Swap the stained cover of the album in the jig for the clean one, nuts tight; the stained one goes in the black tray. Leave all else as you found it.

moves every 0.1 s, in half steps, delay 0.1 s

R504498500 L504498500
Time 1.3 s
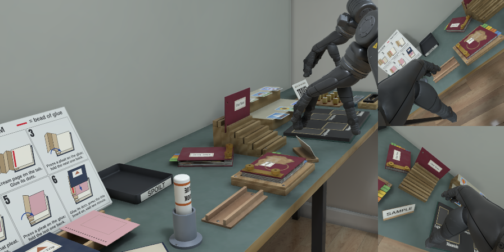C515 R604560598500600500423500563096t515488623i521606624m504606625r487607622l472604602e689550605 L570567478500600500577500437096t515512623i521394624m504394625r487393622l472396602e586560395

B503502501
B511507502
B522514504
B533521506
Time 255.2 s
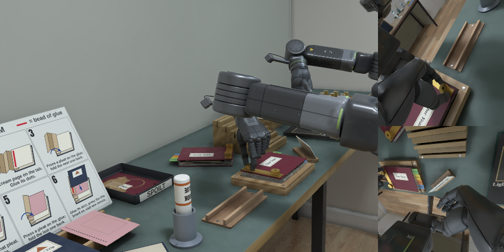C515 R592579600515512402486599510026t516526625i521567626m504567625r488568621l473569610e662560619 L536609539501600500482500598010t516471624i515437626m507454562r490457555l478458551e524549490

L500496498500554502500r500500502l501501501e517464515
L502498498500534502500m500501502r500501502l501501502
L502498498500516500500t500491498i501509498
L500498496500506500500t501487496i502513496l500499500
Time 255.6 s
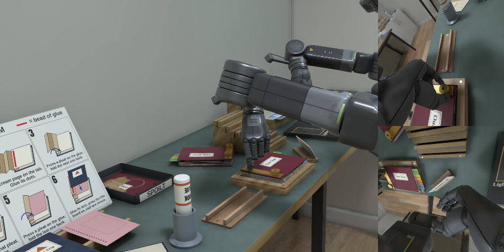C515 R592579600515512402486599510026t516526625i521567626m504567625r488568621l473569610e662560619 L536609539500600500511500599010t516471624i515437625m507456564r490458558l479459552e526544491

Lt501486496i503514496m500499499r499499499
Lt500488496i502512496l500500499
Lt500489497r500499498l500500499
hold
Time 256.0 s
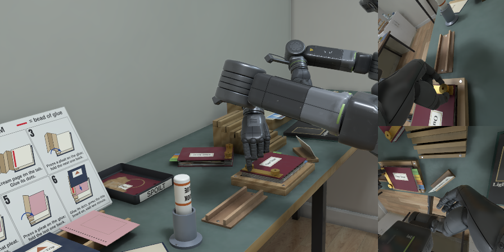C515 R592579600515512402486599510026t516526625i521567626m504567625r488568621l473569610e662560619 L536609539500600500512500599010t515471624i515438625m507455563r490457556l478458551e526544491

Lt501487496i502512496
Lt501486496i502513496
Lm500500499
L500496496i502514496
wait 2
L502496498502498500500t501491498i501509497
L502496498502494500500t500498499i500502499
L502496498500488500500t500501500i500499500
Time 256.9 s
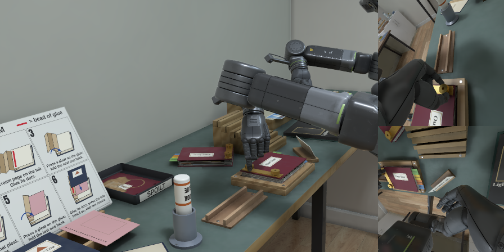C515 R592579600515512402486599510026t516526625i521567626m504567625r488568621l473569610e662560619 L536609539500600500510500600011t515472624i515437625m507455562r490457556l478458551e526544491

L500496498500478500500t500501500i500499500e502500502
L500496498500458500500t500501500i500498500
L500498498502434500500t500502500i500498500e494508494
L500500498502414500500t500505500i500493500m500501503r500501502l500501501
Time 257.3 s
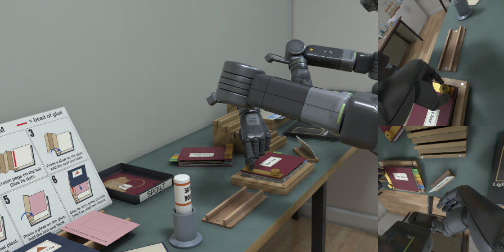C515 R592579600515512402486599510026t516526625i521567626m504567625r488568621l473569610e662560619 L536609539500600500479500598014t515474624i515435626m507455562r490457556l478458551e525545490

L500498498500402500500i500494500m500501506r500503503l500500503e480512469
L500498496500398498500t500502500r500501505l500501504
L500498496500396500500m499500506r500501503l501503504e470506442
L500498496502396500500m499500506r500500502l501502505
